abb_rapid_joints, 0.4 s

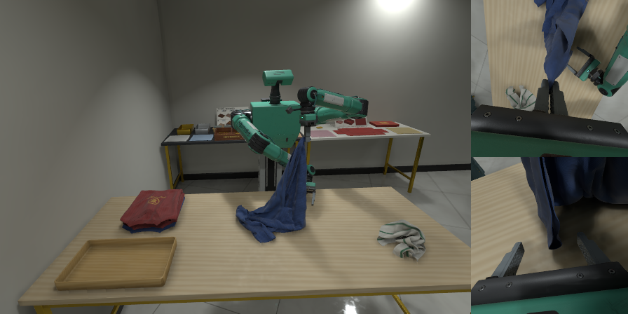R joints 84 -12 -126 90 -141 97 138, 557 87 66, 79 -29 -53, -34 -94 1, 88. L joints 107 21 -82 85 97 -103 -25, 626 63 448, 15 2 -99, -99 0 -15, 4. Torso joints 679. Base. Camera 1772 -289 797, -94 1 -35, 2 100 -3
T_ROB_R: MoveAbsJ [84.1,-12.0,-125.5,90.4,-140.5,97.2,137.7], vmax, fine, tool0;
T_ROB_R: g_MoveTo 88.3;
T_ROB_L: MoveAbsJ [107.4,21.5,-82.2,85.0,96.9,-102.5,-25.2], vmax, fine, tool0;
T_ROB_L: g_MoveTo 4.2;
Set_torso [678.9];
Set_base [0.0,0.0,0.0];

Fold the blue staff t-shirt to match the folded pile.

T_ROB_R: MoveAbsJ [83.4,-10.6,-126.7,87.0,-142.1,93.2,136.0], vmax, fine, tool0;
T_ROB_L: MoveAbsJ [107.5,21.5,-82.2,85.1,97.0,-102.5,-25.2], vmax, fine, tool0;
T_ROB_L: g_MoveTo 5.4;
Set_base [0.1,-0.1,0.0];
